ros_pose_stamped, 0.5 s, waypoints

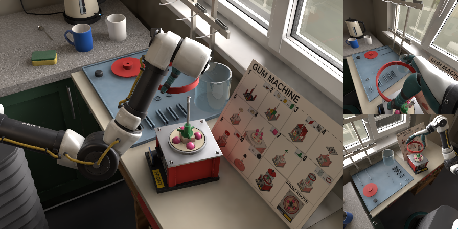R 527 -371 298, -7 46 -89, 95 30 8, 96, tips 16 -23 117, 24 125 113, 4 117 121, -13 112 119, -28 108 100. Base. Camera -116 -1031 969, 52 54 -66, 73 -69 0
pose: {position: {x: 0.5275, y: -0.3710, z: 0.2982}, orientation: {x: -0.567, y: -0.788, z: -0.172, w: 0.166}}
gripper: {position: 0.0960}
thumb: {thumb_x: 0.0165, thumb_y: -0.0231, thumb_z: 0.1172}
index: {index_x: 0.0240, index_y: 0.1248, index_z: 0.1132}
middle: {middle_x: 0.0042, middle_y: 0.1172, middle_z: 0.1209}
ring: {ring_x: -0.0127, ring_y: 0.1125, ring_z: 0.1186}
little: {little_x: -0.0281, little_y: 0.1076, little_z: 0.0997}
base: {forward: 0.0000, left: 0.0000, turn_left: 0.000}

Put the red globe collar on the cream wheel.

pose: {position: {x: 0.5077, y: -0.4452, z: 0.2444}, orientation: {x: -0.571, y: -0.785, z: -0.175, w: 0.167}}
thumb: {thumb_x: 0.0128, thumb_y: -0.0194, thumb_z: 0.1182}
index: {index_x: 0.0239, index_y: 0.1249, index_z: 0.1131}
middle: {middle_x: 0.0048, middle_y: 0.1059, middle_z: 0.1236}
ring: {ring_x: -0.0114, ring_y: 0.1051, ring_z: 0.1208}
base: {forward: -0.0002, left: -0.0003, turn_left: 0.000}
